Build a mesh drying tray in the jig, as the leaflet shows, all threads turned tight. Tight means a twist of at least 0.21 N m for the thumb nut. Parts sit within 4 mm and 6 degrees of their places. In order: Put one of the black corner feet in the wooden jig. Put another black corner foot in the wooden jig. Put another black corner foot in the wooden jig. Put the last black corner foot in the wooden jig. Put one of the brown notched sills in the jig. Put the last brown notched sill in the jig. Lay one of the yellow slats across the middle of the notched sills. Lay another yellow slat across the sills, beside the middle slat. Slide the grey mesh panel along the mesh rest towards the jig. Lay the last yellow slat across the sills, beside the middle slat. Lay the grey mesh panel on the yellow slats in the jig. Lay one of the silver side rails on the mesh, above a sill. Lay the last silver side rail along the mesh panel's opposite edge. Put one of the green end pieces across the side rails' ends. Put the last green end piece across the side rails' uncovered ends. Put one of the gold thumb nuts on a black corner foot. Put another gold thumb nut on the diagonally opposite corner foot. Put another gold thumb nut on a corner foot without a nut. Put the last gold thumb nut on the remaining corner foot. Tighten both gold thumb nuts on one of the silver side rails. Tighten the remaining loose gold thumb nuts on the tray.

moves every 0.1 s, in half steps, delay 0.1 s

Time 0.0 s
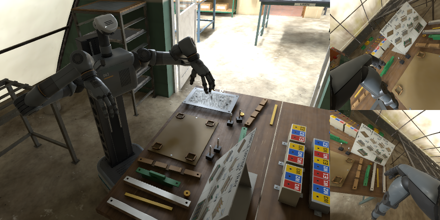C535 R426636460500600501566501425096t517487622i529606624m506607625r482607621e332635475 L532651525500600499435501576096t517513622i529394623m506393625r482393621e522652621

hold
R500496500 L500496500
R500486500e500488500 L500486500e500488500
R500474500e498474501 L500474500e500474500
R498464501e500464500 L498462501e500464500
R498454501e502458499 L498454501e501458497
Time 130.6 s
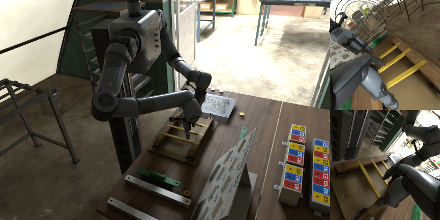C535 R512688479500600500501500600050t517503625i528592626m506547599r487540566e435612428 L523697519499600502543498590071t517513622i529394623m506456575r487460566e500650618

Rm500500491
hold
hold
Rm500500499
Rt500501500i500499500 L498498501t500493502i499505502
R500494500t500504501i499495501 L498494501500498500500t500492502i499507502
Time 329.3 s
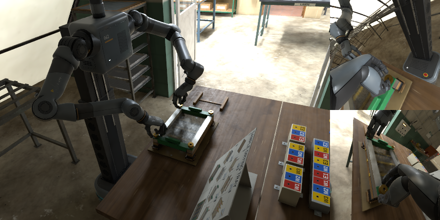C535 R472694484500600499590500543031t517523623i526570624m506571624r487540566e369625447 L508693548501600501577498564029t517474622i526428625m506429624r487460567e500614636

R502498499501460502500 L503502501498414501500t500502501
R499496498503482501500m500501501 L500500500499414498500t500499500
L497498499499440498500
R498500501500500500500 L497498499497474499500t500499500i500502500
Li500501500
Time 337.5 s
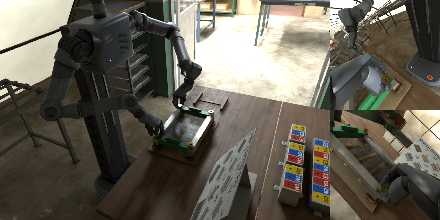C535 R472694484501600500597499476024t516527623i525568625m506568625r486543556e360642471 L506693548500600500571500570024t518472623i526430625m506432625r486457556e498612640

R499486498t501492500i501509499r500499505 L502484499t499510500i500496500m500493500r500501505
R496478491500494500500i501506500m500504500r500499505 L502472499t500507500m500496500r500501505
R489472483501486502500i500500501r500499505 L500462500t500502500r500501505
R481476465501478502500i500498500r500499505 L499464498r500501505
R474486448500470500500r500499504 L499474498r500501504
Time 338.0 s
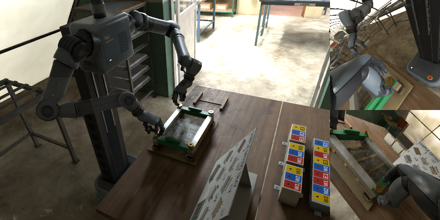C535 R470688481500600500599500483039t517519623i526576625m506574625r487541563e359639467 L507687549500600500572500570038t517481623i526426625m506426625r487459563e498609641

R472496443500468500500 L499486498
R474504446500470500500
R479512457500474500500r500500501
R484518468500480500500
R491518482500488500500
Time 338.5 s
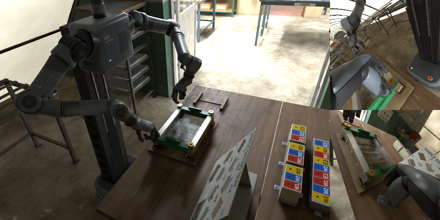C535 R464689469500600500600500508039t517519623i526574624m506574625r487540566e354620452 L506684548500600500572500570038t517481623i526426625m506426625r487460566e498608642

R496516495
R497510499
hold
hold
hold
B504500500
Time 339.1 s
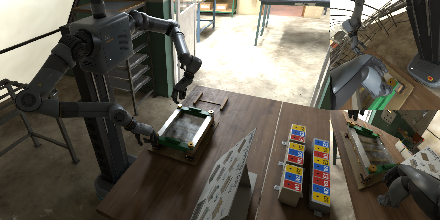C535 R462692466500600500599500514039t517519623i526574624m506574625r487541567e354617450 L506684548500600500571500570038t517481623i526426625m506426625r487460566e498608642

B516500500
B532500499
R510504497 L509504496500500500500 B544500498
B550500497
B550500497
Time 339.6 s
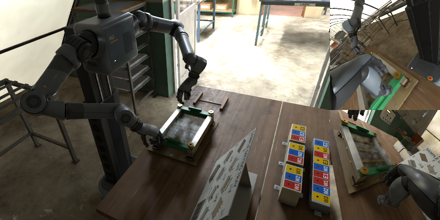C535 R472692462501600500599499514039t517519623i526574624m506574625r487541567e365617444 L516684544501600499571500570038t517481623i526426625m506426625r487460566e509608637

B542500497
B528500498
B512500499
hold
hold
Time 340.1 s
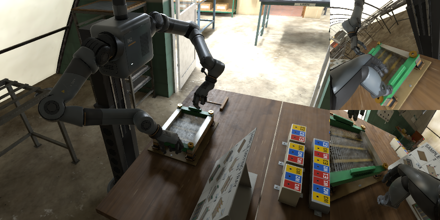C535 R491693452500600500599500513039t517519623i526574624m506574625r487541567e381617436 L535685533500600500572500570038t517481623i526426625m506426625r487460566e526608628

hold
hold
hold
hold
hold
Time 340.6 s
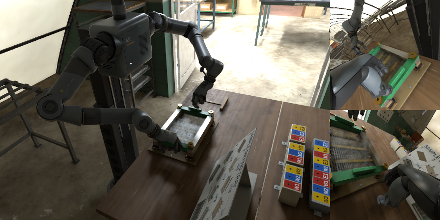C535 R490692452500600500599500513039t517519623i526574624m506574625r487541567e381617436 L534684534501600500572500570038t517481623i526426625m506426625r487460566e526608628

hold
hold
R502494499500498500500 L502494499500498500500
R503488501500494500500 L502488499500494500500
R504484503500486500500 L500488500500486500500
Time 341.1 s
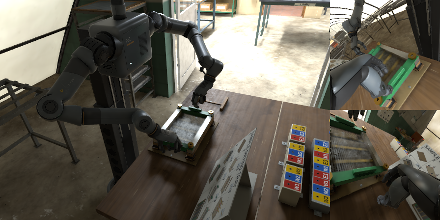C535 R490692452500600500599500514039t517519623i526574624m506574625r487541567e381617436 L534683534501600499571500570038t517481623i526426625m506426625r487460566e526608628

R506486504500476500500 L500492500500478500500
R508488503500468500500 L504494498500470500500
R513488503500464500500 L507496496500464500500
R518490505501462502500 L509496496500462500500
R519492506501462502500 L509496496500462500500
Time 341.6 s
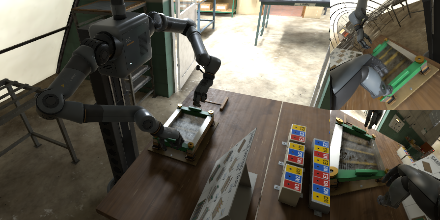C535 R491688453501600500594500534039t517519623i526574624m506574625r487541567e388607427 L534681534501600500556500583038t517481623i526426625m506426625r487460566e523605632

R517490507500462500500 L507496496500462500500
R515492508500462500500 L507498496500462500500
R516494505500462500500 L509498496499462498500
R517494507503460501500 L508500494499462498500
R519492506501462502500 L508500494500462500500
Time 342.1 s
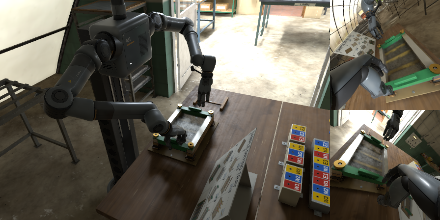C535 R496686455500600499574500568039t517519623i526574624m506574625r487541567e400602421 L537680533501600500520500598038t517481623i526426625m506426625r487460566e519605637

R520494508500462500500 L509500496498462501500
R517496507500462500500 L509500496498462501500
R517496507500462500500 L507500496500462500500
R517496507500462500500 L506502495502462499500
R519496506501462502500 L509502496501462497500
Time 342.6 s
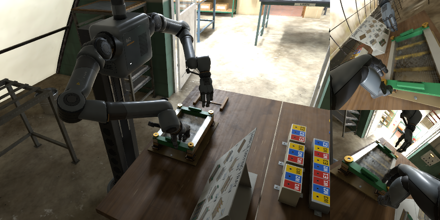C535 R501685457500600500545500590039t517519623i526574624m506574625r487541567e411606420 L539680531500600499484501599038t517481623i526426625m506426625r487460566e513611639

R519496506501462502500 L509502496499464498500
R519496506500462500500 L509502496500464500500
R519498506500462500500 L509502496500462500500
R520498508500462500500 L509502496500462500500
R520498508500462500500 L508502494500462500500
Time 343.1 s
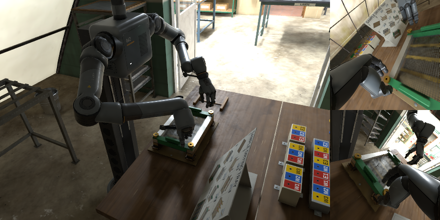C535 R506684458500600501509499600039t517519623i526574624m506574625r487541567e424611421 L542681530500600499450500587038t517481623i526426625m506426625r487460566e505623638

R517498507498462501500 L508500494499462498500
R517500507498462501500 L506500495501462497500
R519502506500464500500 L507502496502464499500
R519504506500462500500 L508504494500464500500
R517504507500462500500 L508504494500464500500
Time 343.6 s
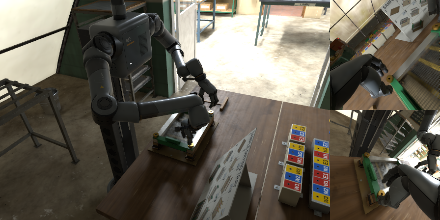C535 R511684460500600501473499596039t517519623i526574624m506574625r487541567e438614424 L544681529500600499423501564038t517481623i526426625m506426625r487460566e498634631

R514506506500468500500 L506504495500462500500
R511508504500474500500 L507504496500462500500
R505512502498482501500 L507502496502464499500
R501514502498490501500 L506502495502464499500
L506504495500462500500
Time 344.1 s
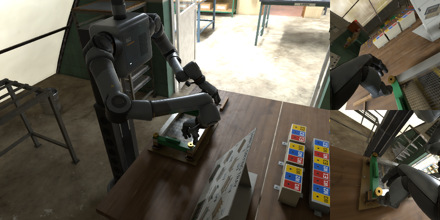C535 R515686462499600501447499585039t517519623i526574624m506574625r487541567e448615428 L546682528500600499405500532038t517481623i526426625m506426625r487460566e494643622

R500502500 L506506495500462500500e496520460
L506506495500464500500
L507506496502464499500
L505506497502466499500
L501508497500474500500
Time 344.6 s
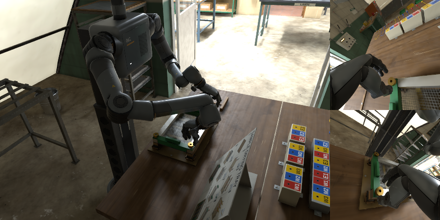C535 R515687462499600500446500584039t517519623i526574624m506574625r487541567e449616429 L548684527500600499400500497038t517481623i526426625m506426625r487460566e491649610

L500510500500484500500
L500512500500492500500
L500508500
hold
hold
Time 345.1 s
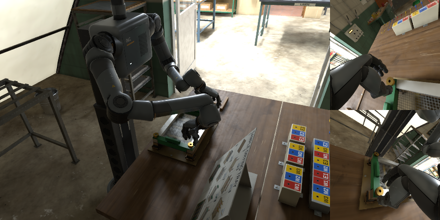C535 R515687462499600500446500584039t517519623i526574624m506574625r487541567e449616429 L549686526500600499401500483038t517481623i526426625m506426625r487460566e490651605

hold
hold
R498510501501502497500 L501510502
R497520504 L501518502502498499500
R497526504 L501524502
R498526501t500502500i500498500m500497500 L500526500t500498500i500503500m500503500
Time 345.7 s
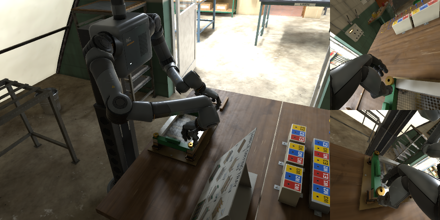C535 R515690462500600501447500585039t517519623i526574624m506574625r487541567e448617429 L549689526501600500402501482038t517481623i526426625m506426625r487460566e490651605

R500520500t500508500i499493500m500491500 L500520500t500492500i499508500m500509500
R500510500t500511500i499489500m500488500 L500510500t500489500i499512500m500512500
Rt500511500i499489500m500495499 L500504500t500489500i499508500m500507500
Rt500499500i500496500m500494499 Lt500501500i499506500m500506500
Rt501504499m500497499 Lt501491497i500506498m500505498r500500499
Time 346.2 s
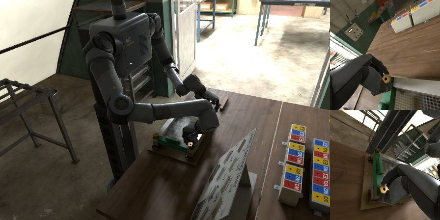C535 R515694462500600500447500585022t516526624i525565625m506564625r487541567e448618430 L549693526501600500402501482021t517473624i525435625m506436625r487460566e489652605

Rt502517495i500493497m500491497r500500498 Lt502479493i499512496m500510495r500500497
Rt503529490i499488496m500488495r500500497 Lt504468488i499515494m500513493
R500500500t504531488i499486495m500486494 Lt503477492i499512496m500509495r500500497
Rt504531488i499485495m500485493r500500497 Lt502480494i499510497m500508497r500500497
Rr500500497
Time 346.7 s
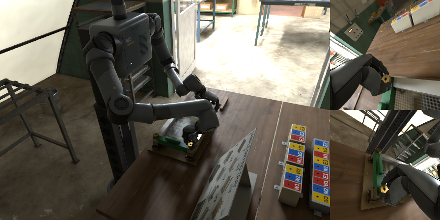C535 R515694462500600501447500585019t516528623i525564624m506562624r487541564e448619430 L549693526500600500402501482018t517471623i525436625m506437624r487459563e489652605

Lr500500497
Rr500500497 L500498500
Li499511496m500509496r500499497
hold
Rr500501497
Lr500499499
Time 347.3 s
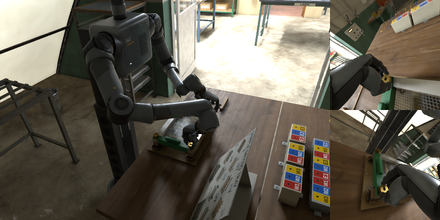C535 R515694462500600501447500585018t516528623i525564624m506562624r487541560e448619430 L549693526500600500402500482019t516472623i525436624m506437624r487459558e489652605

R498500501500526500500 L499498503500524500500
R498500501500568500500e445500478 L501498502500568500500e529466573
R498500501500596500500m500485494r500501499 L499500503500598500500t503478493r500499499
R500500500500606500500 L499500503499608503500t503475491i499513496m500510495
R500500500500608500500 L499500503499608503500t504472489i499515495m500512494e567414583
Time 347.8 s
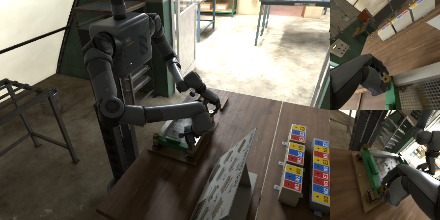C535 R515694462500600500487500599018t516528623i525564624m506562624r487542557e438619427 L549693526501600501403501525019t517472623i525436624m506437624r486457557e494645618

R499500498499608498500 L498500501498608501500t504471489i499516495m500513494
R499500498501606497500 L498500501499604503500
R497500499501598497500 L498500501499598503500t503472489
R498500501501590497500t505529489 L499500503499590503500
R498500501501584497500 L500500504501582502500
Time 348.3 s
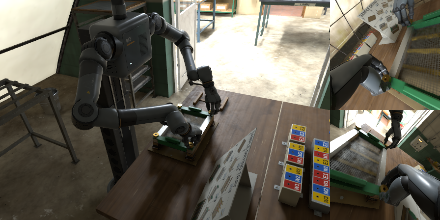C535 R515694462500600500575500566018t516528623i525564624m506562625r486543556e415620425 L549693526501600501467500594018t517471623i525435625m506437624r486457556e515620631

R498500501501580497500 L502500504501578502500
R498500501500580500500 L502500504501580502500
R497500499500584500500 L500500504501584502500
R497500499498590501500 L499498503499590503500
R497502499498598501500 L499498503499598503500
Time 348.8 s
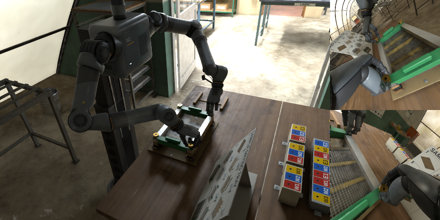C535 R515694462501600501600500494018t517528623i525564624m506562625r486543556e402639444 L549693526501600500542499591018t517471623i525435625m506437624r486457556e531605621

R497502499498604501500t503523492i499488496m500488495 L499498503501604502500t503478492i499513495m500511495
R497502499498608501500t501509498i500495499m500496499 L499498503503606501500t501491498i500505499m500504499
R496502502498600501500t499500500i500501500m500501500 L500498500503598501500t500501500i500499500m500500499e522504413
R496500502498530501500t500499500i500501500m500502500 L498498501503530501500i500499500m500499500
R498500501498446501500t500499500i500502500m500502500 L499498503502448499500t500501500i500498500m500499500
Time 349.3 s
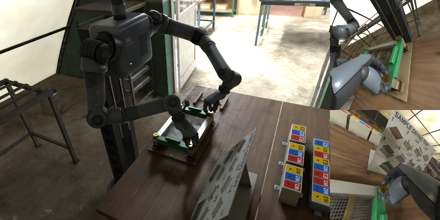C535 R515693462501600501555500416021t517527623i525565625m506563625r486543556e411655474 L549693526500600500598500519020t516472623i525434625m506436624r486457556e538610600

R497500499498404501500t500499500i500502500m500502500e448460403 L496498502499406498500t500501500i500498500m500498500
R498498501497394499500t500497500i500503500m500503500 L496498502499398498500t501503500i500497500m500498500
R501498502499392498500i500503500 L500500500499398498500m500498499e474478579
R503498501500394500500t500498500 L504502500499398498500
R503498501500402500500i500500499m500501500 L503502501499404498500m500500499
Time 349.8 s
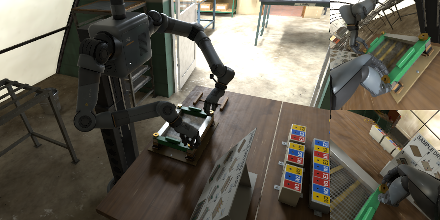C535 R514694462501600500595499468027t517524623i526569625m506566625r486543556e402644451 L549692527501600501568499573027t516475623i526431625m506432625r486457556e533607616

R503498501500412500500i500498500 L497500499497414499500e458518554
R500498500500416500500t500501500i500499500m500503500r500498505 L496498497496420500500m500501500
R499498498500416500500m500502500r500499505 L496498497497420499500e434566542
R501498497501416502500r500500506e569438455 L497496495496418497500
R503498496501410502500i500501500r500499506 L498498496496412497500
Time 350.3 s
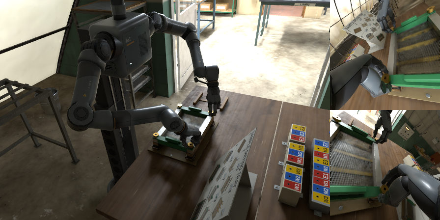C535 R514694462501600499582500557029t517524623i526569624m506569625r487541560e412621426 L549693527500600502485498599028t517476623i526430625m506431624r486457556e522613630

R503498501501402502500r500499505 L499496498496406497500r500501502
R501498502500398500500 L501496497498400496500m500499501r500502506
R501498502500394500500m500498500r500500502 L501496497498398496500i500502500m500500501r500503510
R501498502501392502500t500504500i500495500m500494500r500500501 L500496500498396496500t500495501i499506500m500504501e434582430
R501498502501394502500i499491500 L500496500501398497500t500491501m500505500
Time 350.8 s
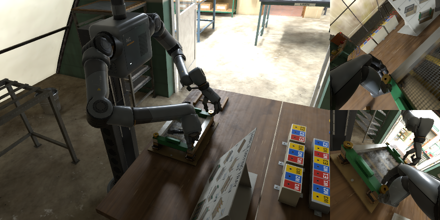C535 R514694462501600499506500600029t517524623i526570624m506569625r487540566e434617425 L549693526499600500414499552028t517476623i526430625m506431625r487459562e499639625

R503498501501424502500t500504500i500496500m500494500 L501496497501428497500t500496501i500503500m500506500
R503498501498466501500t500499500i500495500m500499500 L499496498499468498500t500498499i500504499m500502499
Rt500508498i500496499m500496498r500500499 Lt502486495i499509497m500507497r500499498
Rt501519495i499491497m500491496r500500497 Lt503477492i499513496m500510495r500500497
Rt501524492i499490496m500489495 L500498500
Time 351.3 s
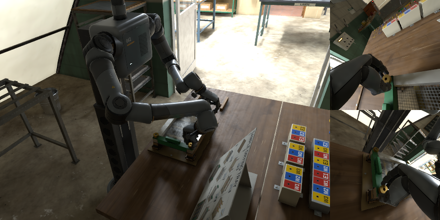C535 R515694462501600500453500588022t518525624i525564625m506564625r487540567e447617429 L549693527500600500400500502021t516472624i525434625m506435625r487460566e492649612

Rt501523493m500490496r500500497 Lt504478493i499513496m500510496r500500497
Rt502523493i499489497m500489496r500500497 Lr500500497
R499498503t502522493r500500497 L502496499r500500497
Rr500500497 Lr500500497
hold
